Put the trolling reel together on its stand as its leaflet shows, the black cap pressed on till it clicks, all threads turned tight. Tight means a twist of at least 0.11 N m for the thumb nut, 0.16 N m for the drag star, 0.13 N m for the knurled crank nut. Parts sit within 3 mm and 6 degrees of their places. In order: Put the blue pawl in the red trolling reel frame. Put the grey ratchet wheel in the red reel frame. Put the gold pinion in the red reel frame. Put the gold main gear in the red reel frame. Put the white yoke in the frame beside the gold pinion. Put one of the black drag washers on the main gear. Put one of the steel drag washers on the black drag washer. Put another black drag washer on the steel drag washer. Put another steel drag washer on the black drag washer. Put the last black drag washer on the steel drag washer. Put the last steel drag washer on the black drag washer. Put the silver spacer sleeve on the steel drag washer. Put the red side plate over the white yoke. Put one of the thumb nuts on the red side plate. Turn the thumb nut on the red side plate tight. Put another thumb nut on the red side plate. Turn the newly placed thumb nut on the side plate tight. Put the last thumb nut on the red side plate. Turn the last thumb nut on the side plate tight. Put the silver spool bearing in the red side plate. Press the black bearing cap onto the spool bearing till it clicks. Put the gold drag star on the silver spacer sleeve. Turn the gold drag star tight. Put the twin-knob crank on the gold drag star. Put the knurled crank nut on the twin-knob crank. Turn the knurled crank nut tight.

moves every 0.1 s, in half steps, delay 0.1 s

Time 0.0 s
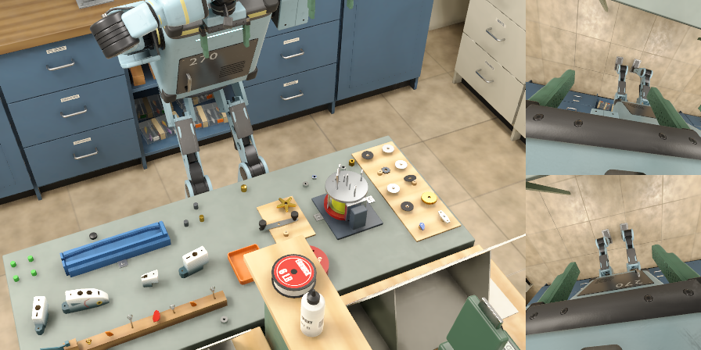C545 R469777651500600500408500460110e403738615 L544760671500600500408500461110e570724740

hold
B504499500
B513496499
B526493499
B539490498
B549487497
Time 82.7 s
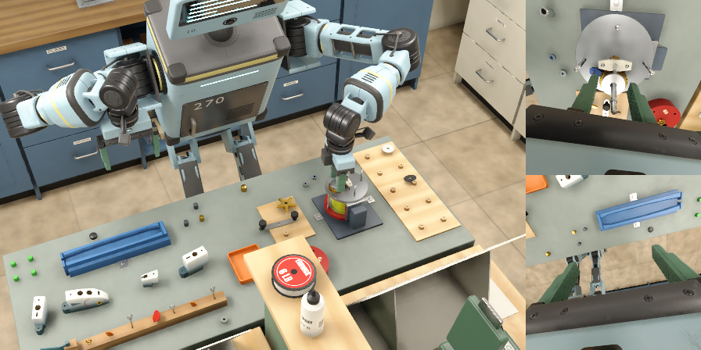C545 R415785550500600500407500463110e349765570 L541827568502600500519500402043e587767631

hold
hold
L504476502499508498500
L509452505496518498500e503474516
L532444517493528495500
L558452533494536492505
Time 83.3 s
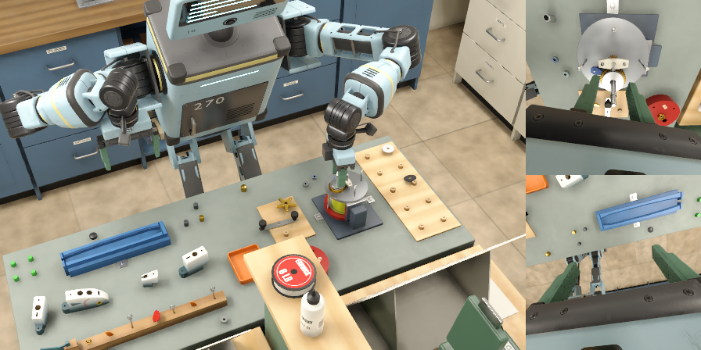C545 R415785550500600500407500463110e349765570 L543820569503600497510497401041e589763635

L576476541494540492500
L582500543494542492500
L585518547492542491500
L582526546494540489500e533526587
L581532545495540488500e524526579
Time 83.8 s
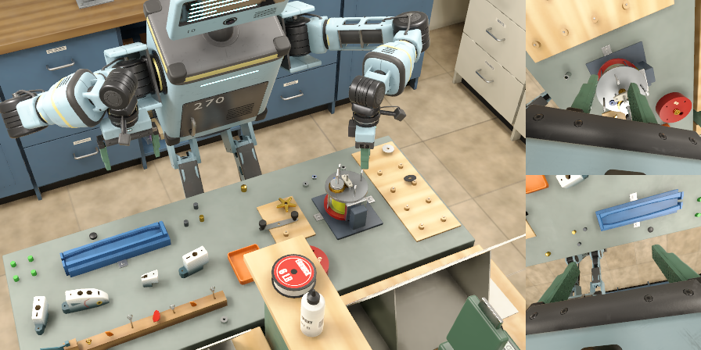C545 R415785550500600500407500463110e349765570 L565818580508599488471491405046e600768657

L580536543495542488500e519530580
L577544543495540488500
L576548541496540485500
L570558538496540485500
L562566534496540485500
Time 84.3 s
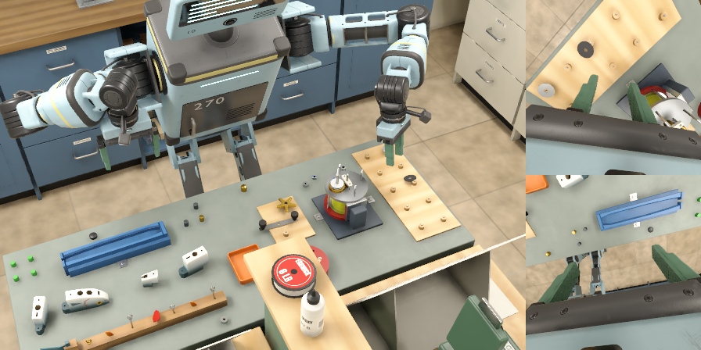C545 R415785550500600500407500463110e349765570 L587830591513597480436493424046e604778679

L547570526497536484500
L532568517499532486500
L519556510498526488500
L508540504499518493500
L501522502
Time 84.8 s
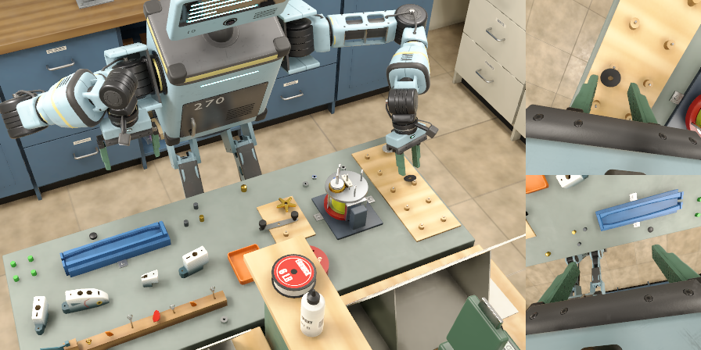C545 R415785550500600500407500463110e349765570 L597847596517595473415500447046e603784687

L500508500499502498500
hold
hold
L502506499
L505514496500498500500
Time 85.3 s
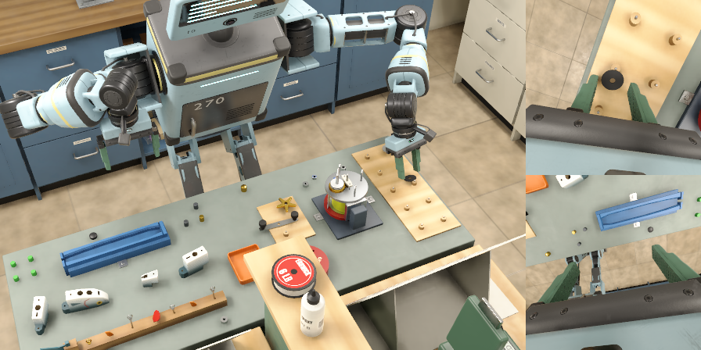C545 R415785550500600500407500463110e349765570 L597849596518594472414501449046e603784687

L505518496
L503516497
L502508499
hold
hold
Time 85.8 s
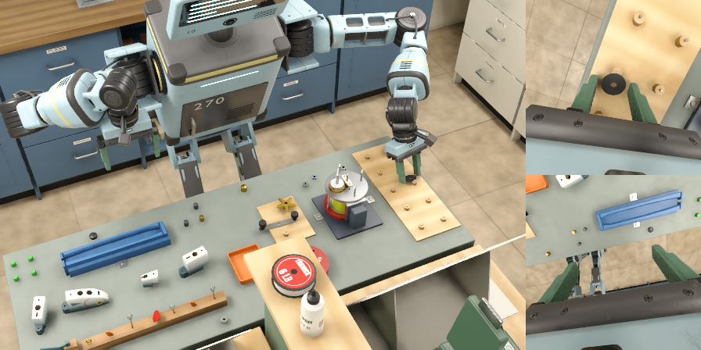C545 R415785550500600500407500463110e349765570 L598853595518594472415501448046e604784686

L500500497500500500460
L500500500500500500460
L500500500500500500462
L500500500
hold
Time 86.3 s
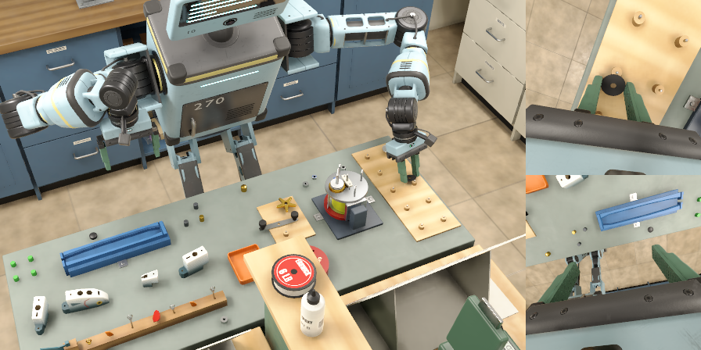C545 R415785550500600500407500463110e349765570 L598853595518594472415501448034e604784685

hold
L497476500500494503500e500488500
L492452496501488504500
L476436486501478507500
L458430477500468510500
L445430470502464512500
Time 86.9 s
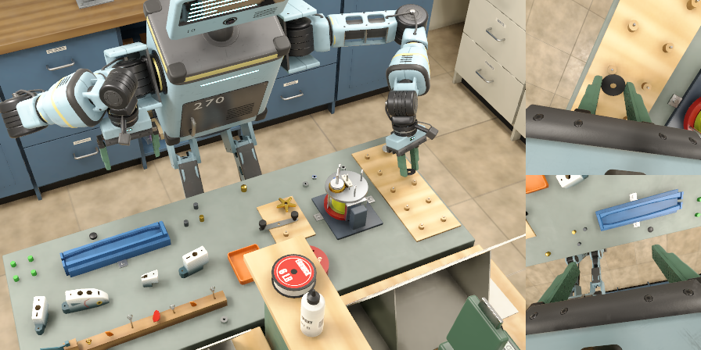C545 R415785551500600500407500463110e349765570 L594842593518595474422497437034e604780682

L436436467503464513500
Re498500501 L434440464505466512500e494460430
L431446464505466512500e489456426
L428448463505464512500
L427452462505464512500
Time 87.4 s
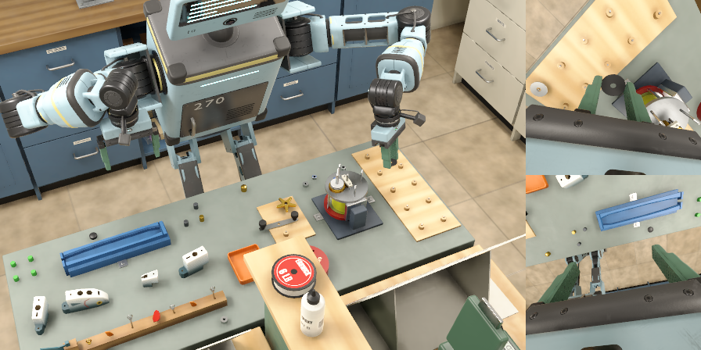C545 R415785550500600500407500463110e349765570 L578826585515597482446493416034e602772667

L426454460506464513500
L426456460507466512500
L423458460507466512500
L423460460507466512500e460464429
L428468463509468511500
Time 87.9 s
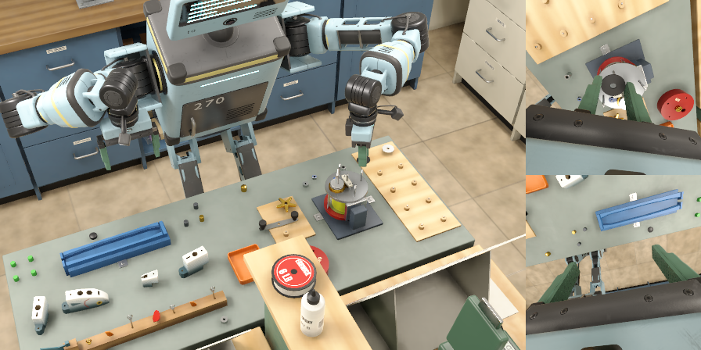C545 R415785550500600500407500463110e349765570 L554812574508599493481495402034e592761642

L436480467508472509500
L454502476506480508500
L474514488502486506500
L491514495
hold
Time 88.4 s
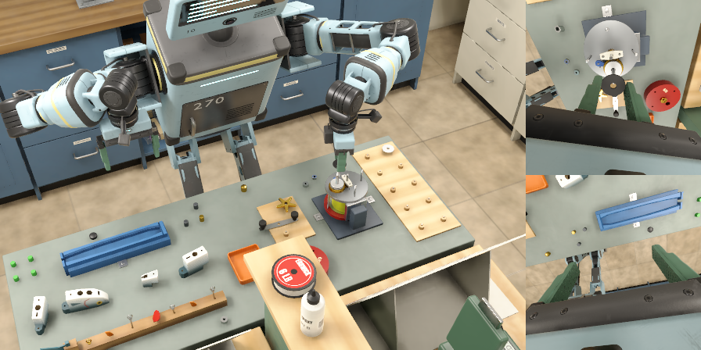C545 R415785550500600500407500463110e349765570 L541811568501600500502500400034e586760632

hold
hold
L500502500501500502500
L500504500
L500506500
L500508500
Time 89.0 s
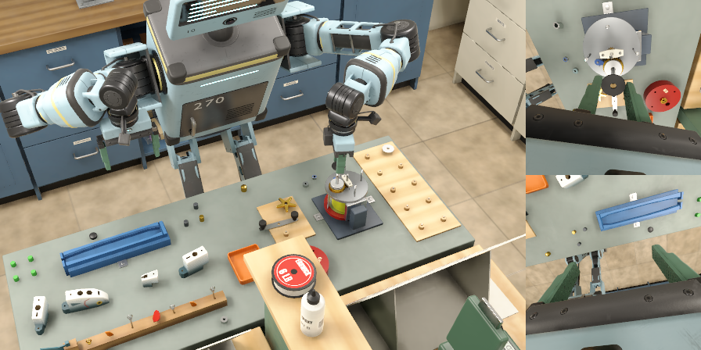C545 R415785550500600500407500463110e349765570 L541812568501600500502500400034e586760632

L500510500
L500514500
L500522500
L500530500
L500534500
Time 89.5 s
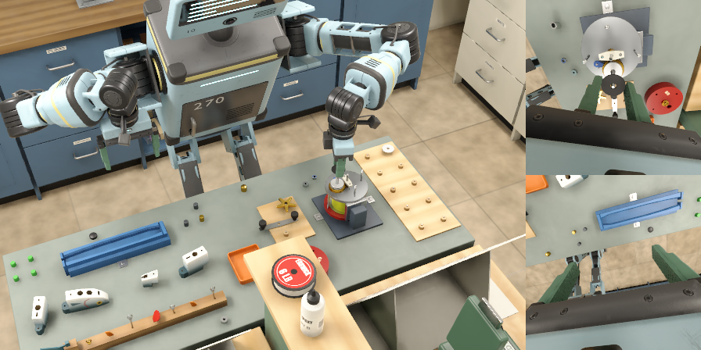C545 R415785550500600500407500463110e349765570 L541816568501600500502500400034e587763632

L500534500
L500534500e500508497
L500532500
L500522500
L500514500
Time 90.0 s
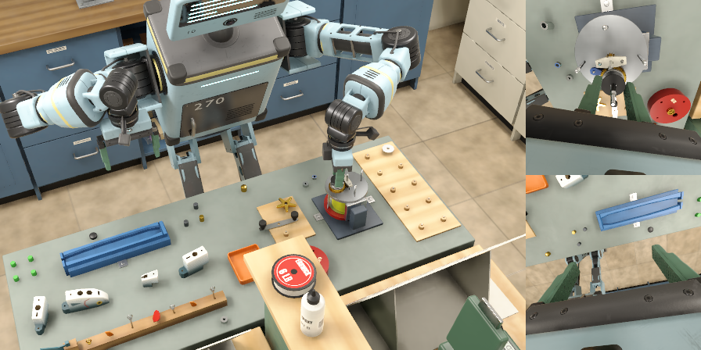C545 R415785550500600500407500463110e349765570 L541825568501600500502500400034e587766631

L500508500
hold
hold
L500500500502500499510
L500500500502500499507
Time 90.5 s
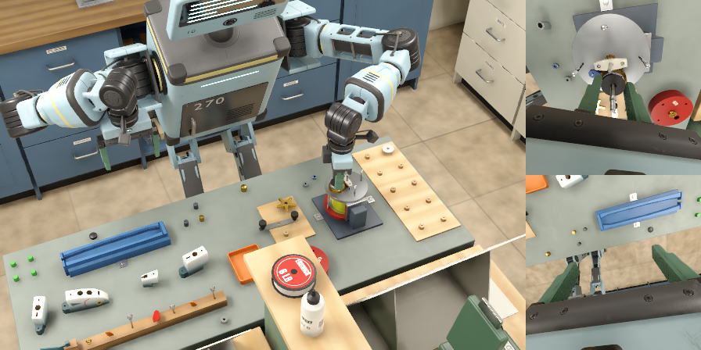C545 R415785550500600500407500463110e349765570 L541827568501600500502500400036e587766631

hold
hold
hold
hold
L500474500
L501444502
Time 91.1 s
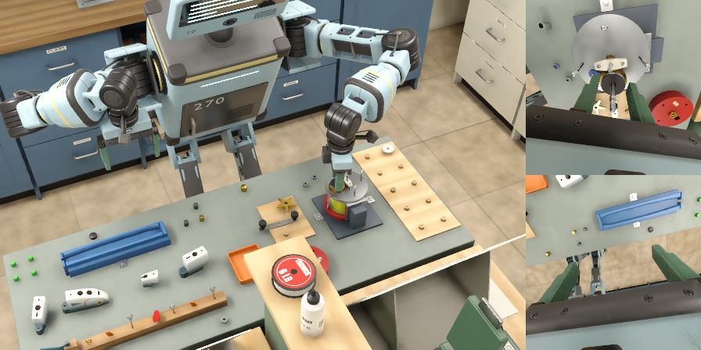C545 R415785550500600500407500463110e349765570 L541824568501600501502501400041e587766631

L506422508
L514418520500500500505
L533452546e522480549
L550496567e540500573
L558528577
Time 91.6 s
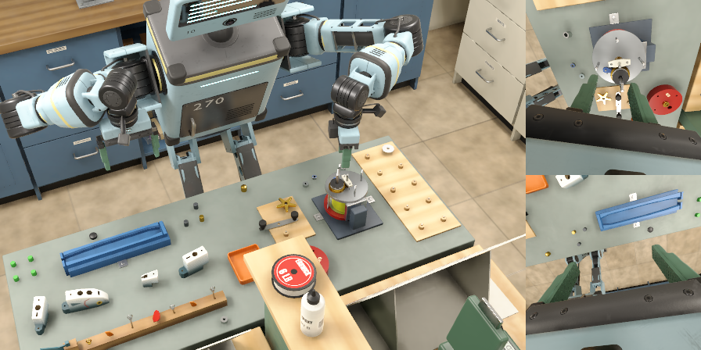C545 R415785550500600500407500463110e349765570 L548810577501600500502500400046e592760642

L555544576
L553550573
L551550572
L553548573
L555548574
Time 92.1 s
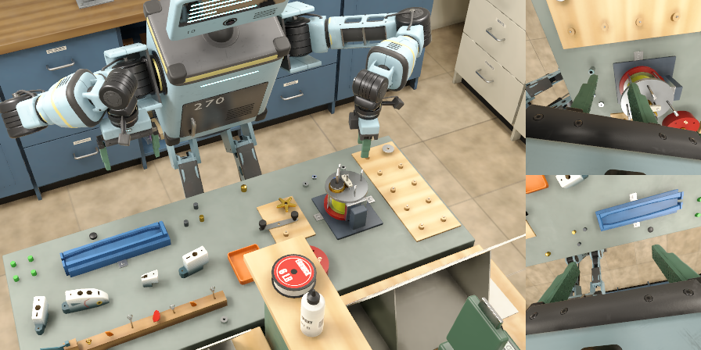C545 R415785550500600500407500463110e349765570 L564823597501600500502500400046e602771666

L555550574
L553550573
L553550573
L551550572
L549550566
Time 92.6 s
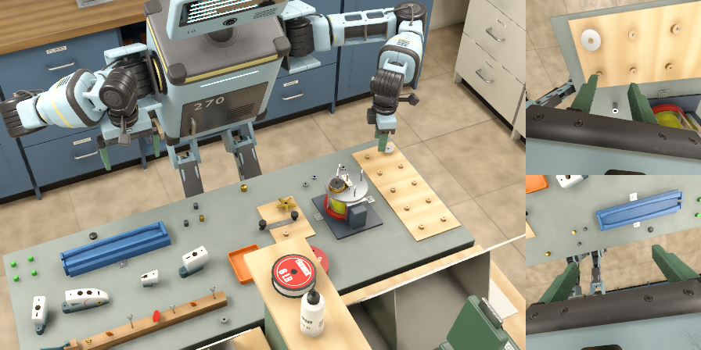C545 R415785550500600500407500463110e349765570 L579836615501600501502500400046e603780687

L540550555
L528546537
L517538520
L506520508
hold
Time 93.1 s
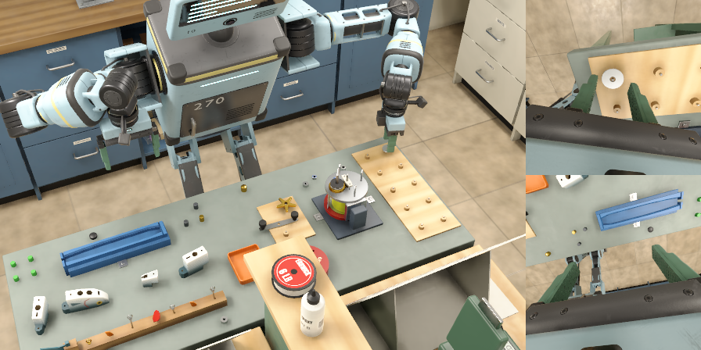C545 R415785550500600500407500463110e349765570 L587848626501600501502501400046e600786702

L500500500
L500500500
L500502500
L500508500
L500514500499500498500
L500516500
L500516500
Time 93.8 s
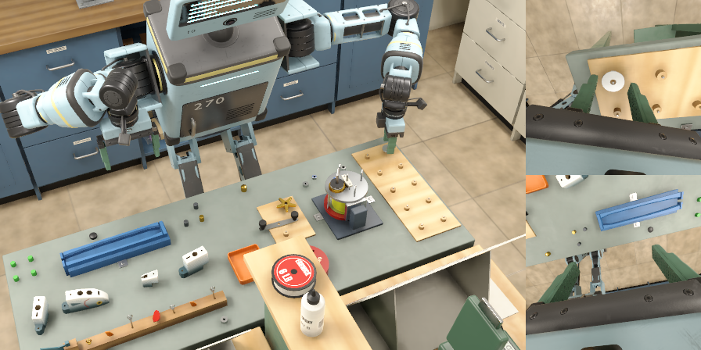C545 R415785550500600500407500463110e349765570 L587850626502600500502500400046e600786702

L500510500
hold
hold
L500500500500502500460
L500500500500502500460
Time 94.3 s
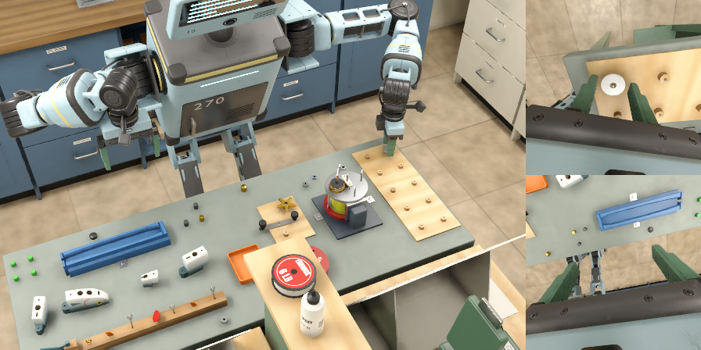C545 R415785550500600500407500463110e349765570 L587852626502600500501500400045e600786702

L500500500500500500460
L500500500500500500490
L500500500500500500490
L500500500500500500490
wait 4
L494478492
L486454480
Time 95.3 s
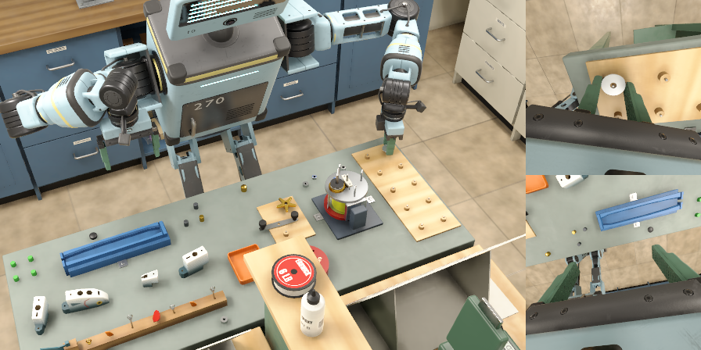C545 R415785550500600500407500463110e349765570 L587850625502600500501500400034e600786702

L471442462
L459440443e518470431
Re502502499 L451442431e514460416
L449444428
L447446430
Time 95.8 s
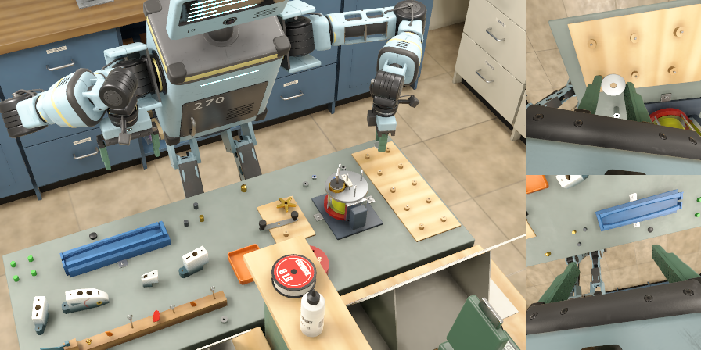C545 R415785550499600500407500463110e349765570 L575834610502600500501500400034e604778683

L447446430
L446448428
L447450427e482458409
L447450427e476454414
L447452427
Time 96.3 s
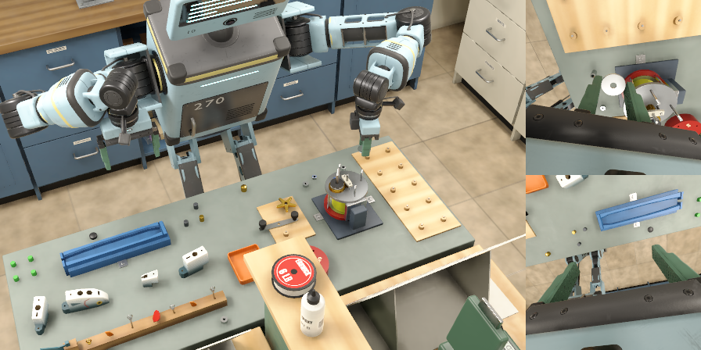C545 R415785550500600500407500463110e349765570 L559820591502600500501500400034e599767658

L446454425
L445456426
L447464430
L452476436
L466498453498498501500
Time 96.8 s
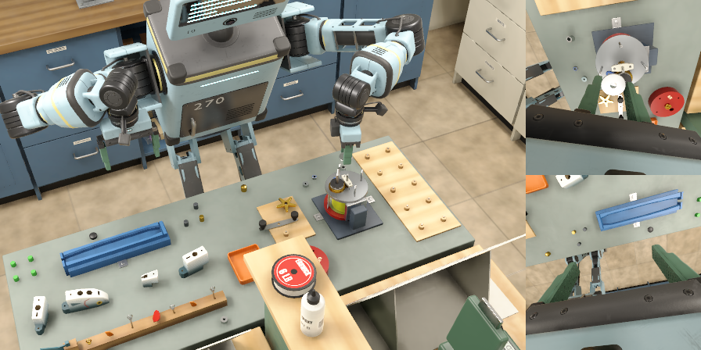C545 R415785550500600500407500463110e349765570 L545809573502600501501500400034e590760639

L480514472
L493512488e492496491
Le496492498
L500500500
hold
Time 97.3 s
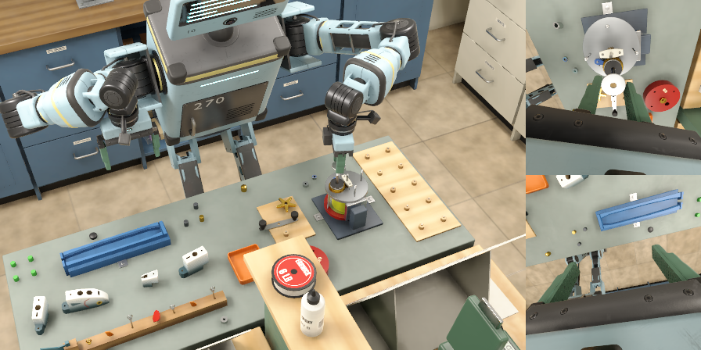C545 R415785550500600500407500463110e349765570 L541811568501600500502500400034e586759632

hold
L500502500
hold
L500506500
L500510500
L500512500
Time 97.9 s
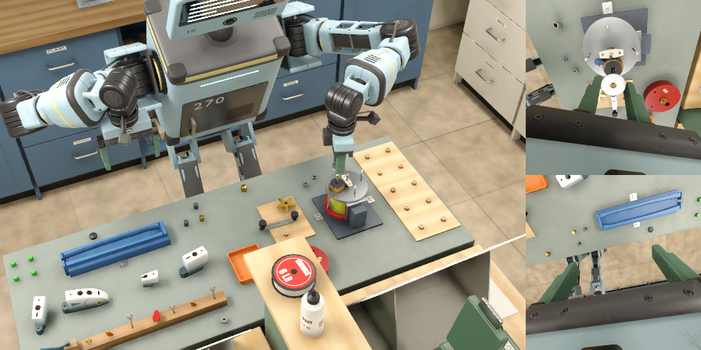C545 R415785550500600500407500463110e349765570 L541812568501600500502500400034e586760632

L500514500
L500522500
L500530500
L501532502
L501532502
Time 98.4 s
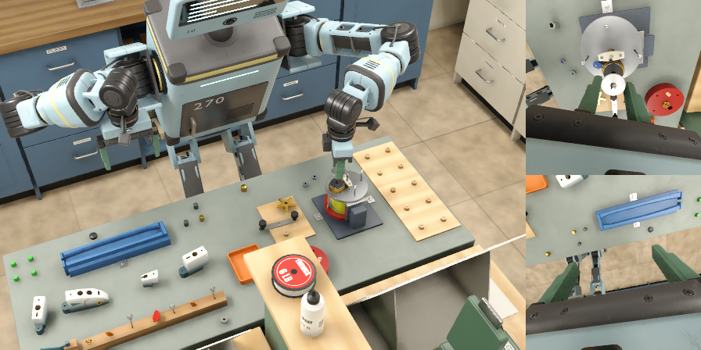C545 R415785550500600500407500463110e349765570 L541818568501600500502500400034e587763632

L500532500
L500530500
L500522500
L500514500
hold
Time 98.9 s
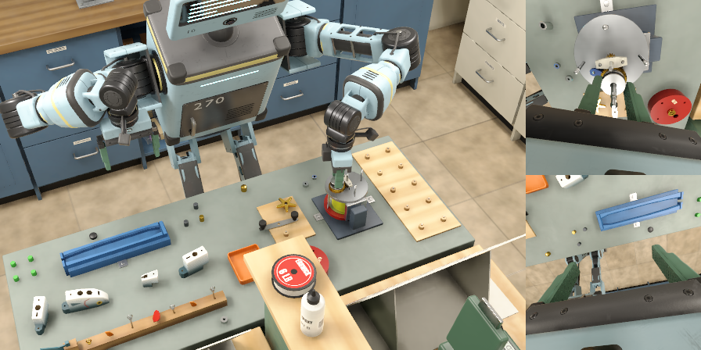C545 R415785550500600500407500463110e349765570 L541826568501600500502500400034e587766631

L500502500
hold
hold
L500500500502500499510
L500500500502500499507
hold
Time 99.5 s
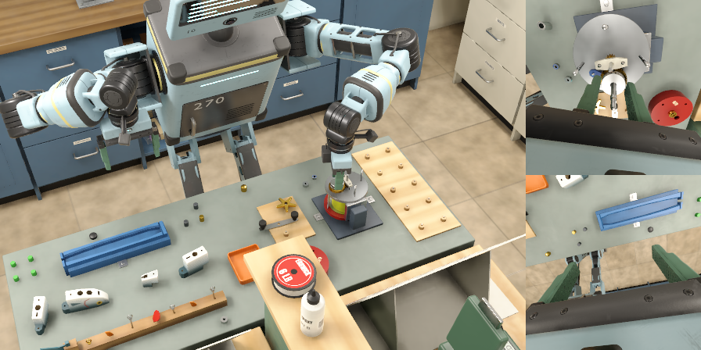C545 R415785550500600500407500463110e349765570 L541826568502600500502500400041e587766631

hold
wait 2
L500474500
L500448500
L500430500
L500424500e491460508
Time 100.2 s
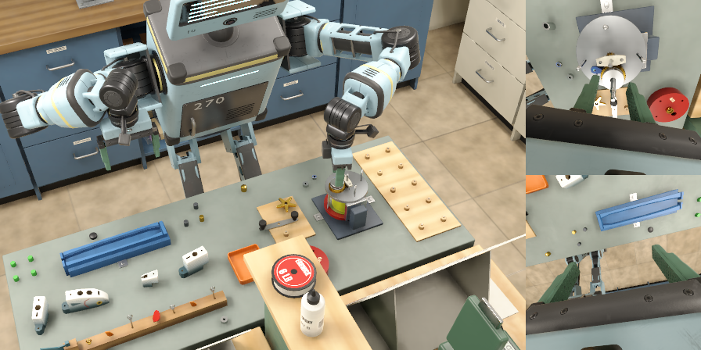C545 R415785550500600500407500463110e349765570 L541819568502600500502500400041e586762632

L500434500
L498454501
L499478498
hold
L500500500
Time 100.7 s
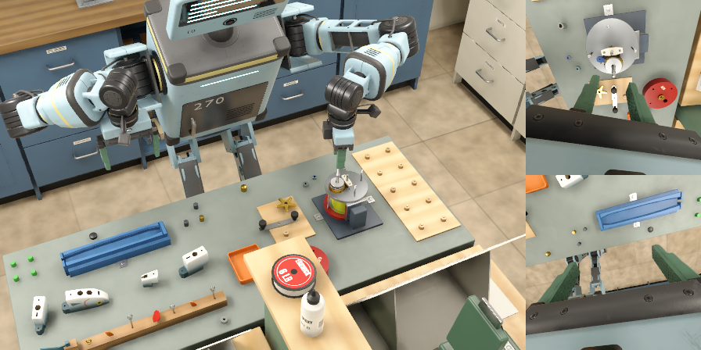C545 R415785550500600500407500463110e349765570 L541806568502600500502500400041e585757632

hold
hold
B500497502
B500491505
B501484508
B502478511
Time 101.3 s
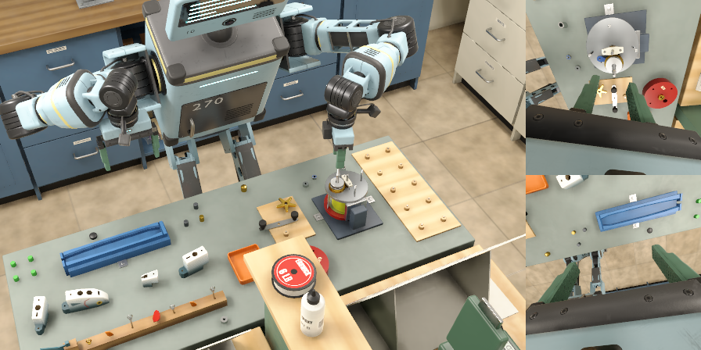C545 R414785549499600500408499461110e347765567 L540806568502600500504500400041e582757633

B502473513
B502470515
B502467516
B502466517
B503467517
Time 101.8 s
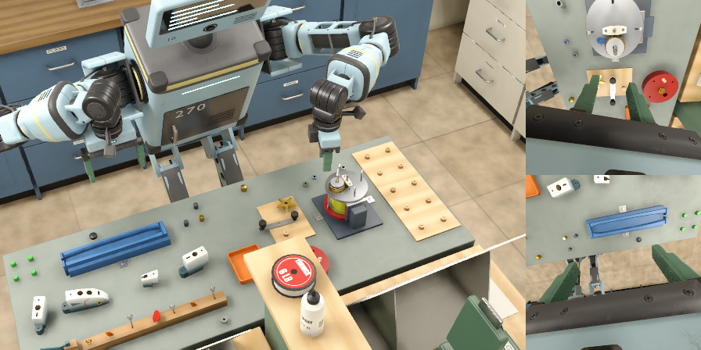C545 R405785538500600500410500456110e338765553 L530806565502600501509500400041e568757632

B503469516
B502472515
B501476513
B501481510
B501486506
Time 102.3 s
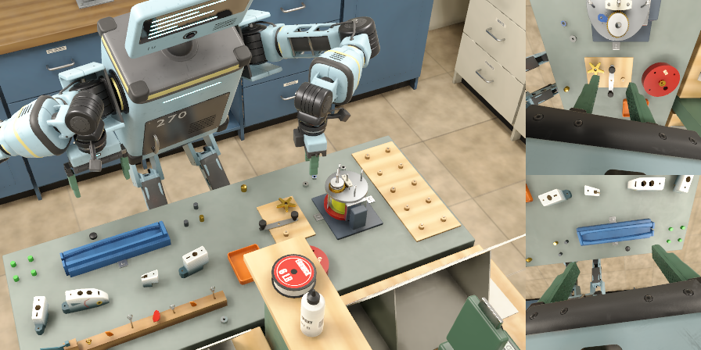C545 R399785529500600500413500451110e331765540 L522806562502600501515500401041e557757632

B501493503
hold
hold
hold
hold
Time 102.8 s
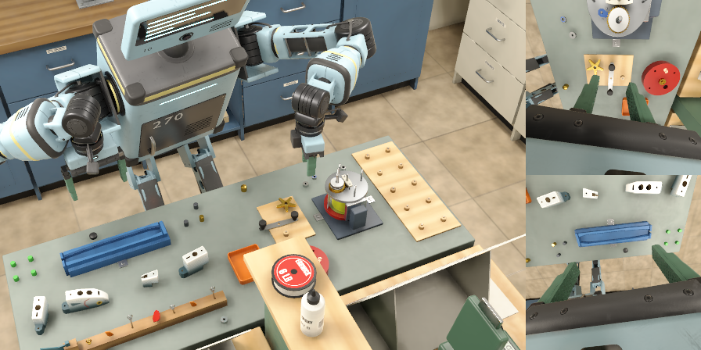C545 R399785528500600500413500451110e331765539 L521806562502600501515500401041e556757631

hold
hold
hold
L512490518500504500482
L525482539500508500500
